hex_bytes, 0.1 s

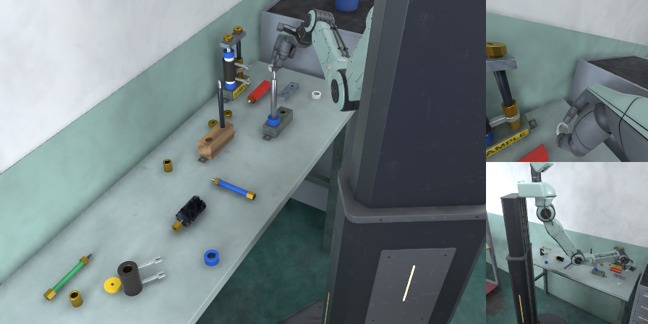R 78 884 1491, -42 91 -2, -6 0 100, 12, tips 19 34 148, 21 77 150, 8 54 76, -14 52 67. Base. Camera 952, -2 66 75, 100 3 0

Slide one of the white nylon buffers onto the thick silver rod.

87173C75D8268017BDFFF800800800800800800800800800800800800800800800
